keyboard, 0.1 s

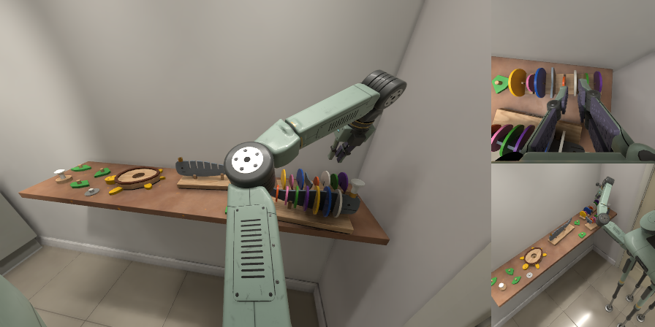R 322 245 532, 3 89 45, 100 0 -6, 16. Base. Head 30 28. Camera 427, 0 46 89, 100 0 0

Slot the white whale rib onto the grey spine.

> d1 f6 w3
